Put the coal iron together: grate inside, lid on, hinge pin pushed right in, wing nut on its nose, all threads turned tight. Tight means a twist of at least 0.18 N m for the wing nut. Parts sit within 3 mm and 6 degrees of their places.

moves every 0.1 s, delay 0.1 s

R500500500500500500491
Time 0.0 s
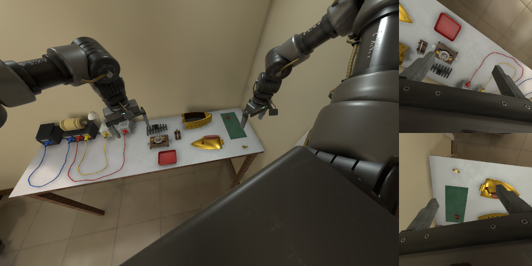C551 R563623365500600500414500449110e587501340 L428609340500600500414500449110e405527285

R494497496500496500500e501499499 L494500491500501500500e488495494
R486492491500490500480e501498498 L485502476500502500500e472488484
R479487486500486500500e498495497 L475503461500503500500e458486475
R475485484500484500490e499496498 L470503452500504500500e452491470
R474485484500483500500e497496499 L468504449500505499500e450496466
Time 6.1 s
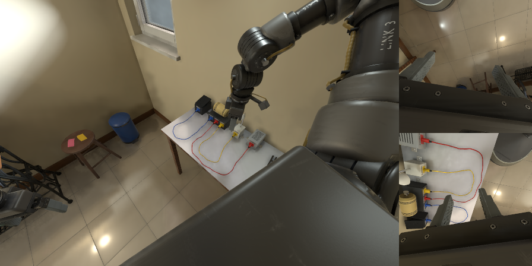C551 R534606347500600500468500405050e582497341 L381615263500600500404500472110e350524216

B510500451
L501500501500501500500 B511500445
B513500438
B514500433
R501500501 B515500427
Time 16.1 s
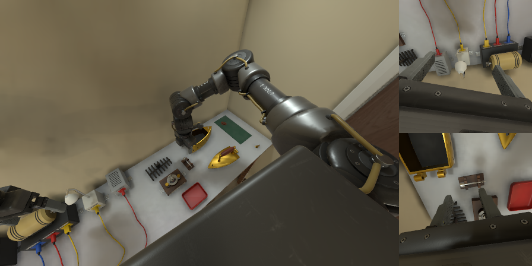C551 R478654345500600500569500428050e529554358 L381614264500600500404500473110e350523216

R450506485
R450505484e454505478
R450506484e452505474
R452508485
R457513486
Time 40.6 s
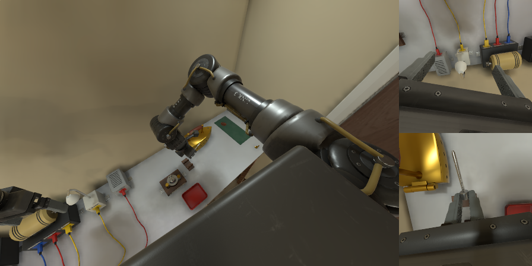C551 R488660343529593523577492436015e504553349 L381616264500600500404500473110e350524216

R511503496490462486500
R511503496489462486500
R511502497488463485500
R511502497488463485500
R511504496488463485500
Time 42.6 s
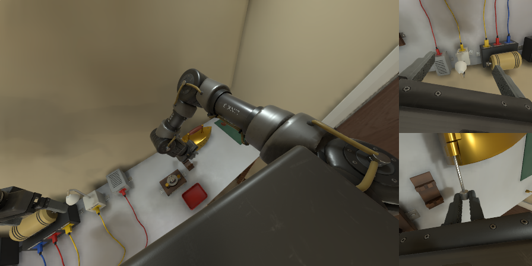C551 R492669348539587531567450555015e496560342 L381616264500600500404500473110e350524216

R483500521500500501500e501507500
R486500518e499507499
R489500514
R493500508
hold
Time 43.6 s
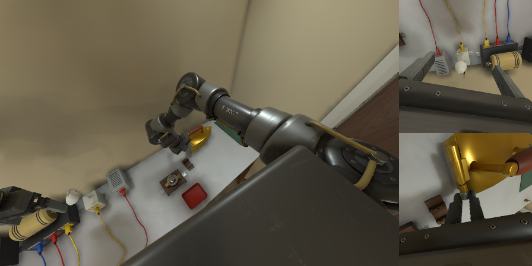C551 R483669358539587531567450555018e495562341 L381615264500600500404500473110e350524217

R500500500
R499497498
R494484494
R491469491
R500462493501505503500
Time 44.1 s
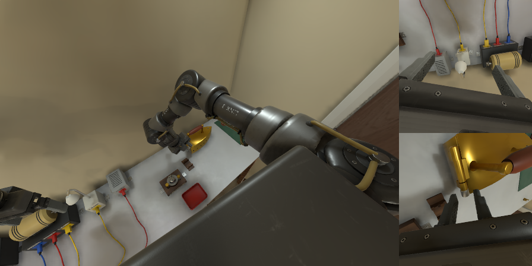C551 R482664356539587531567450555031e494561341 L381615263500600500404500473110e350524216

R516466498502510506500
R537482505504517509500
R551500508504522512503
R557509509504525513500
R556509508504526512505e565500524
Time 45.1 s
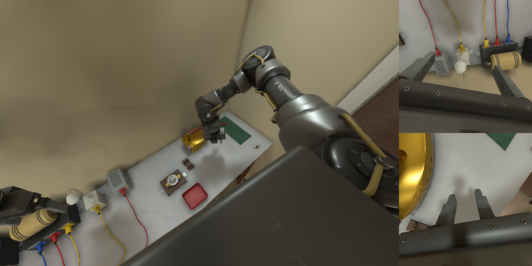C551 R526659362523595519597479485039e549552361 L381616264501600500404501473110e350524217

R556508509501526510500
R556507508501527509500
R555507507500527509503
R555507508499527509500
R556508508499527508500
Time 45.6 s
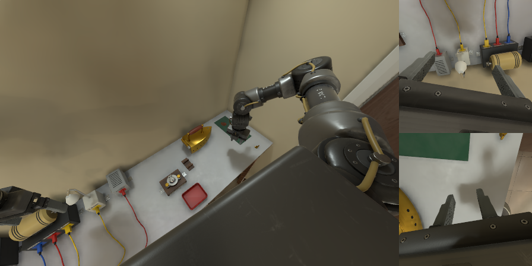C551 R556663366513599510580496441042e590556353 L381615264500600500404501473110e350524216

R556508508498527508500
R556508508497528507503
R555509508497527507500
R550512508497525506500
R535521505498517504500
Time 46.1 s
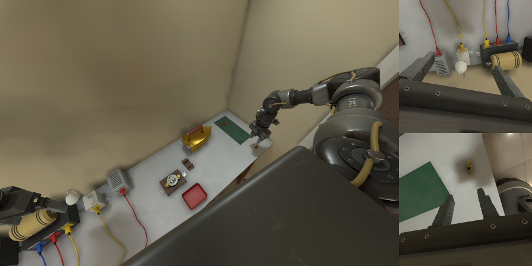C551 R584668370502600502542500409045e613557338 L381615264500600500404500473110e350524216

R516527502499508502500
R504520501
hold
hold
hold
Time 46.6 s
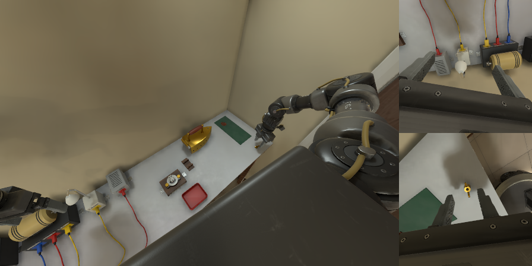C551 R591676371500600500532500405045e614560337 L381615263500600500404500473110e350524216

hold
hold
R500510499
R500520497500499499500
R500524497
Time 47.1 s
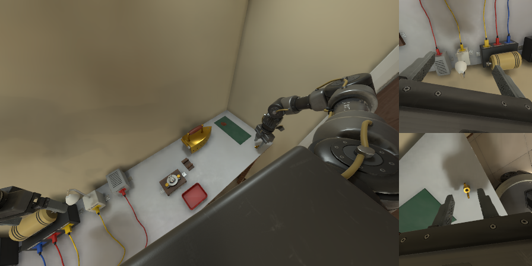C551 R591679371500600500532500405045e613561337 L381615264500600500404500473110e350524216

R500521498
R501513499
R500505500
hold
R499499500500500500460
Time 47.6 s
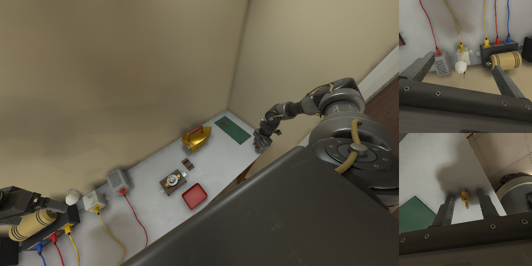C551 R591686370501600500533500405045e609566339 L381615264500600500404500473110e350524216

R500499500500500500460
R500500500500500500460
R500500500500500500463
hold
hold
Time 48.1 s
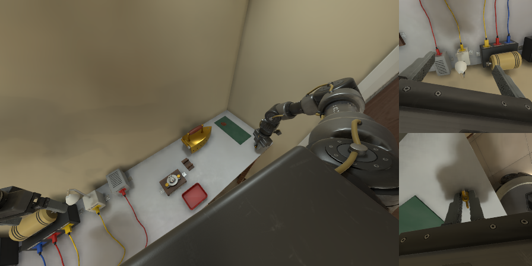C551 R591686370501600500533500405015e609566339 L381615264500600500404500473110e350524216

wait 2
R500483500
R499465500500499500500
R494453501500495500500
R486451504500489500500
R474456508500480500500
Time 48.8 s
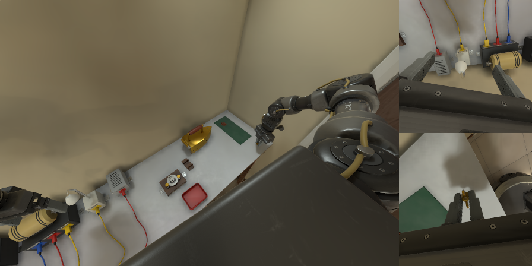C551 R590674371500600500535500406014e615560336 L381615264500600500404500473110e350524216

R462465512500472500500
R453478515499465500500e475492522
R448487517499462500500e464493529
R447493517500461499500
R446495517500460500500
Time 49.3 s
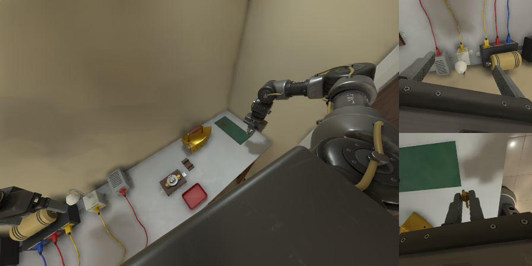C551 R571659377500600500577500436014e607555343 L381616264500600500404500473110e350524217

R447496517500460500500
R447495516500460501500
R448495516501460500500e453494520
R447495517501460500500
R447495517500460500500
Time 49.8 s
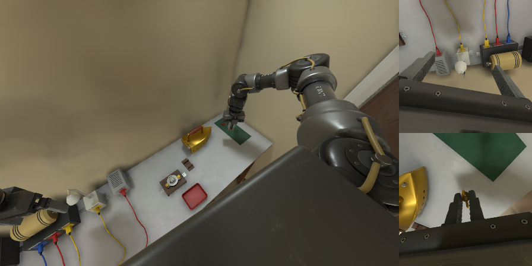C551 R542657386500600500600500505014e583553356 L381616264500600500404500473110e350524217

R447496516500460500500
R448499516500461501500
R453504515501464501500
R469515510501476500500
R487524504501490500500
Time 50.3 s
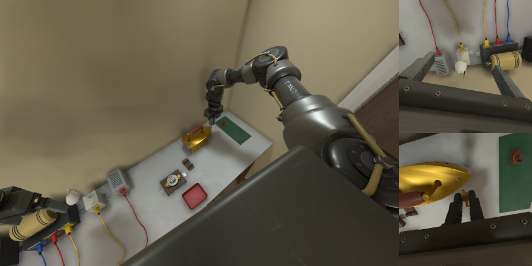C551 R515655394500600500573500569014e555552361 L381616264500600500404500473110e350524216

R498520500500497500500e493518499
hold
hold
hold
hold
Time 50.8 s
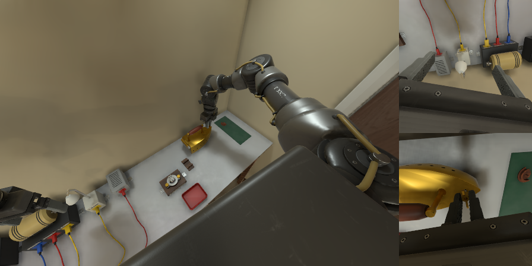C551 R512662395500600500566500575014e549558361 L381615263500600500404500473110e349524216

hold
hold
R500500500
hold
hold
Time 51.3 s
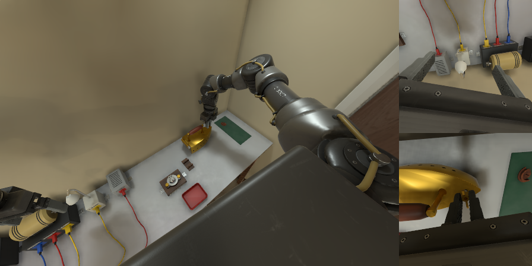C551 R512662395500600500566499575014e550558361 L381615264500600500404500473110e350524216

hold
R500504499
R501508499
R501511499
R500510500500504500500
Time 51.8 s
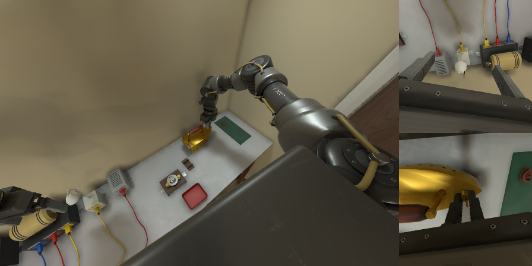C551 R512664395500600500566500575014e549559361 L381615264500600500404500473110e350524216

R500507500500521500500
R500503500500540500500
R499502500500551500500
R499502500500554500500
R499502500500553500500
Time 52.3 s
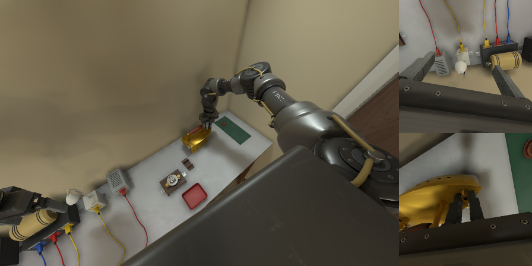C551 R512666395501600500593499536014e550564360 L381615264500600500404500473110e350524217

R499502500500553501500
R499502500500553500500
R499502500500554500500
R499502500500553500500
R499502500500550501500
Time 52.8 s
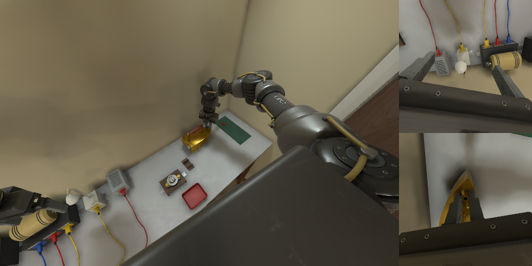C551 R512666395501600500583500445014e551570359 L381615264500600500404500473110e350524217

R499502500500532501500
R499502500500513500500
hold
hold
R499502500500500501528
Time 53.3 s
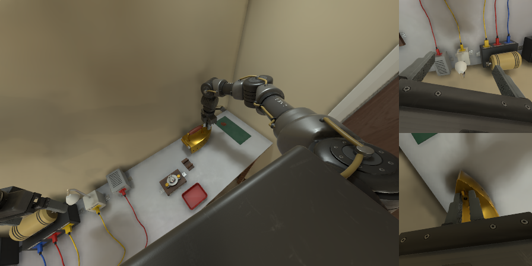C551 R512666395501600500548500412014e552573358 L381615264500600500404500473110e350524217

hold
hold
hold
R500500501
hold
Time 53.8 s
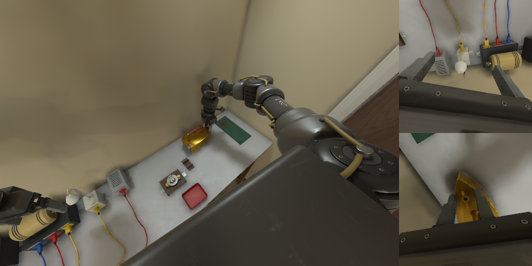C551 R512667395500600500548500412042e552573358 L381615264500600500404500473110e350524216

R502499500
R512497500e510495502
R522496499499500500500e521494500
R524496493e527495499
R519499485e529496497
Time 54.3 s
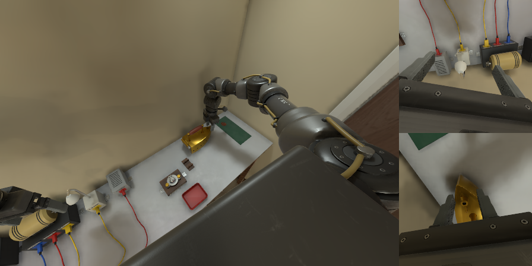C551 R516666395500600500548500412042e557571358 L381615264500600500404501473110e350524216

R508499479e522499497
R498500476
R486500479
R478500485
R474500494
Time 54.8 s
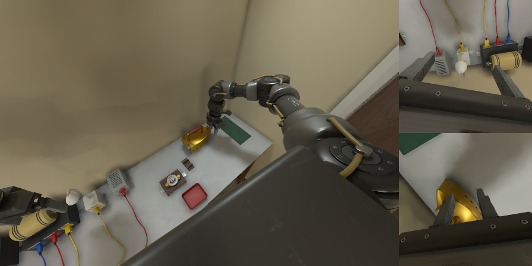C551 R518666386500600500548500412043e565572357 L381615264500600500404500473110e349524216

R475500504
R483500514500500501500
R492500520
R505500522
R515500521
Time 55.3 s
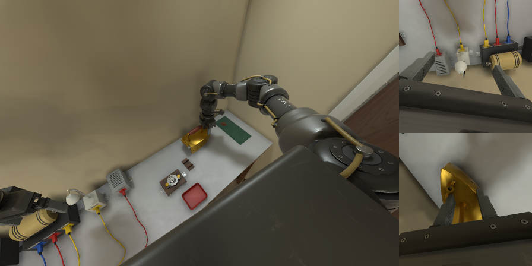C551 R509666389499600500548500412042e555572358 L381616264500600500404500473110e350524217

R523500514
R526500506
R523500494
R517500485
R506500479
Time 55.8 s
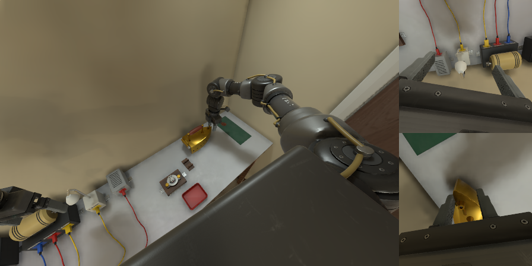C551 R519666394499600500548500412043e561571358 L381616263500600500404500473110e350524216

R496500477
R484500480
R477500486
R474500495
R476499505
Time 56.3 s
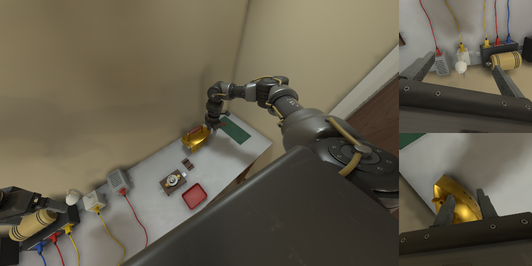C551 R516666384499600500548500412042e564573357 L381615264500600500404500473110e349524216

R483499515
R493500521
R506500522
R517500520
R524500513e512494501
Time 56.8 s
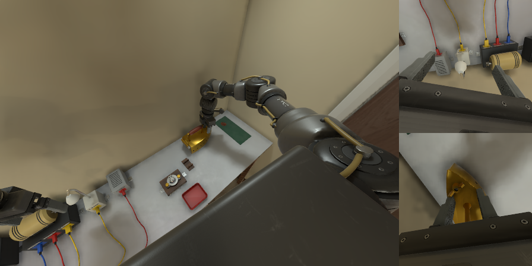C551 R510666391499600499548500412042e554573358 L381616264500600500404500473110e350524217

R526500505
R523500493
R516500484
R505500479
R494500477
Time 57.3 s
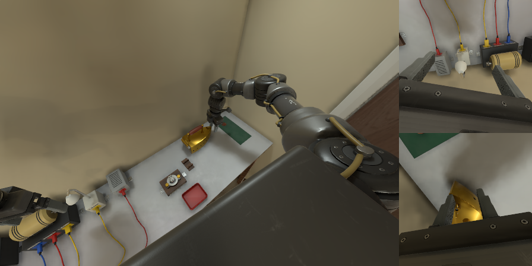C551 R520666392499600500548500412043e564571358 L381615263500600500404500473110e350524216

R483500480
R476500487
R474500497
R478500507
R486500516
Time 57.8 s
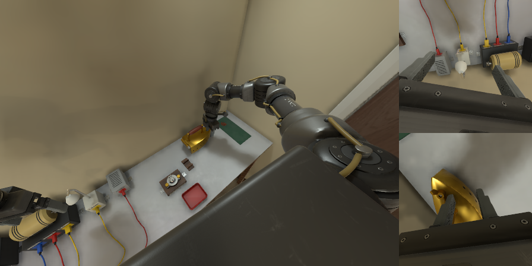C551 R513666384499600500548500412042e561572358 L381615264500600500404500473110e350524216

R495500521
R507500522
R516500519
R523500512
R526500503
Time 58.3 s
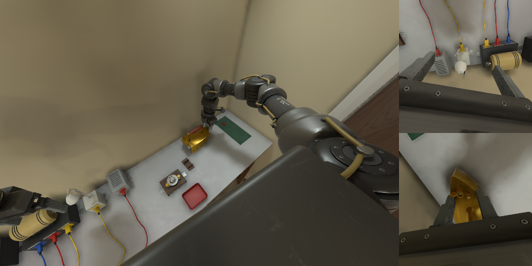C551 R512666393499600499548500412042e555572358 L381615264500600500404500473110e350524216

R522500492
R515500483
R503500478
R492500477
R482500481
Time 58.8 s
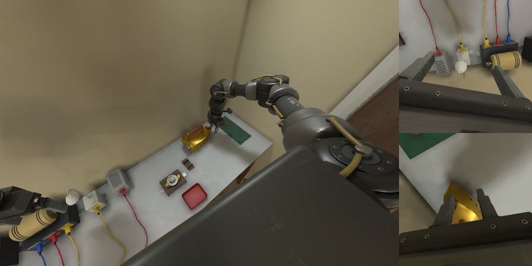C551 R521666389499600500548500412043e566572357 L381615263500600500404500473110e349524216

R476500488e483500503
R474500498
R477499507
R482500504
R488500501
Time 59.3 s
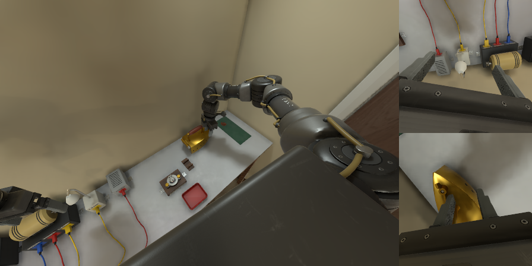C551 R511666385500600500548500412042e558572358 L381615264500600500404500473110e350524217

R491500511
R493500524
R507502526
R520503519
R519502509
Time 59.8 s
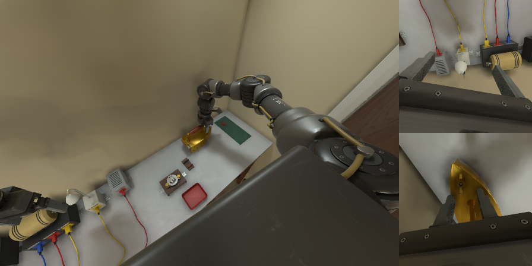C551 R507667393499600499548500412042e550572358 L381615264500600500404500473110e350524216

R509500502
hold
hold
hold
hold
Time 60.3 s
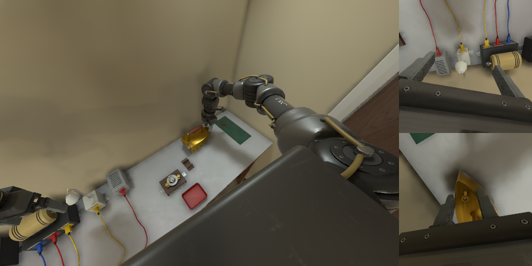C551 R512667395499600500548500412042e552572358 L381615264500600500404500473110e350524217

R501500500500500500460
R501500500500500500460
R501500500500500500460
R500500500500500500472
hold
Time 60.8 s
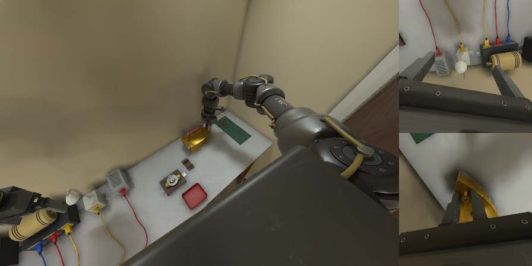C551 R512667395499600500548500412015e552572358 L381615264500600500404500473110e349524216

hold
R500500500500512500500
R500500500500534500500
R500500500500550500500
R500500500500555500500
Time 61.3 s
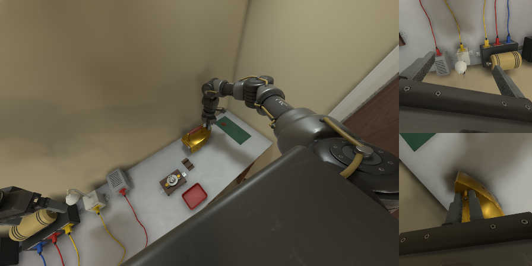C551 R512667395499600500528500404014e553574358 L381615264500600500404500473110e350524216

R500500500500555500500
R500500500500556500500
R500500500499556500500e499505498
R500500500499557500500e498500500
R500500500500556500500e501499500
